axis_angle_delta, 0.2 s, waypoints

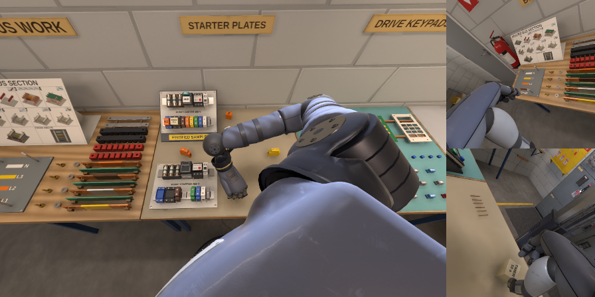R 233 -244 75, 0 0 -100, -99 12 0, 26, tips 15 18 125, 15 75 126, 6 44 75, -10 40 66, -21 39 59. L 495 359 431, 0 0 -100, -100 0 0, 96, tips 15 12 123, 21 -106 124, 4 -106 125, -13 -107 122, -28 -104 102. Base. Head -44 57. Camera 101 -48 728, 39 -37 -84, -69 -72 0

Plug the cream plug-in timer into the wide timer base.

right position: 0.1 0.1 -1.0; rotation: -0.29 0.01 -0.96 0.1; gripper: 2.7; thumb: 0.0 0.0 0.0; index: 0.0 0.0 0.0; middle: 0.0 0.0 0.0; ring: 0.0 0.0 0.0; little: 0.0 0.0 0.1
left position: 0.0 0.0 0.0
base: 0.0 0.0 0.0
